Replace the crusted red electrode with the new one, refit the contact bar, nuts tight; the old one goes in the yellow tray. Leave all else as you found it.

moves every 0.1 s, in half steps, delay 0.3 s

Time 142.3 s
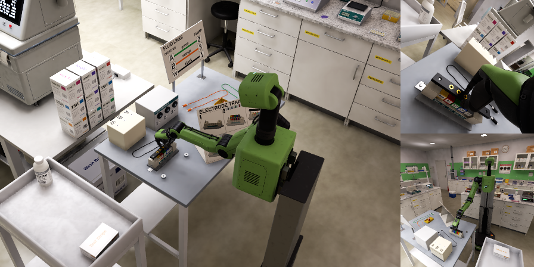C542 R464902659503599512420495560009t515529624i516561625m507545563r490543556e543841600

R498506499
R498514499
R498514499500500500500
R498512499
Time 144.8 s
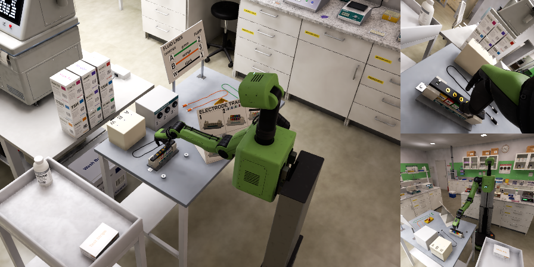C542 R464897657502599512420494560025t515519625i515574626m507544568r490542560e545843598

R510536387487490501500
R505564404484490491500m500500501
R500574430486492487500
R498568460491494492500m500500501
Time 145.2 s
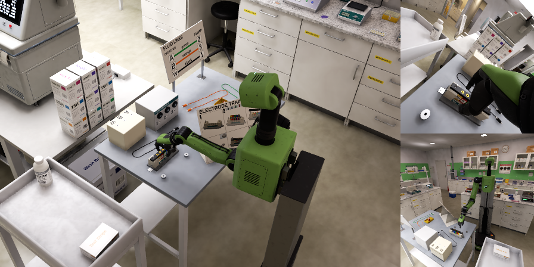C542 R466895638494599509418490556027t514518625i515576626m506544573r490540565e554851588

R498550484
R500524496
R501506498
hold
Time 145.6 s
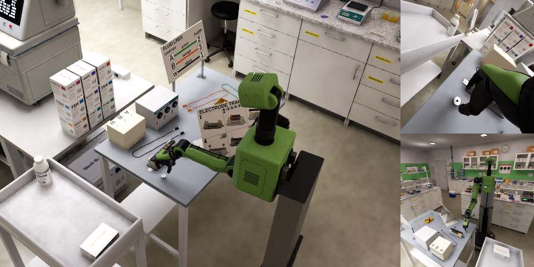C542 R467911625500600501415500552027t515518625i515576626m506544574r490540566e553853580

hold
hold
hold
hold
R500520500t501503499i500496499
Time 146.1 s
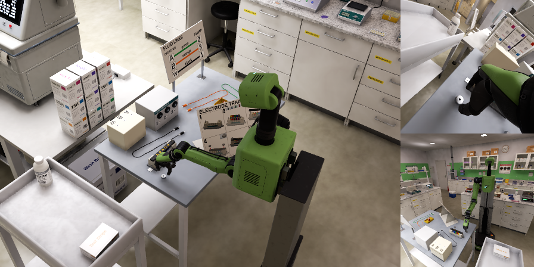C542 R467911624500600501415500552027t514518625i516576626m506544574r490540566e553853580

R498540499t501508499i500492499m500500498r500500498
R498542499t501502500i500498500m501500500r500499500
R498536499t500505499i500495499m500500499r500500499
R500520500500500500500t499497500i499503500m500500501r500500501
R500506500
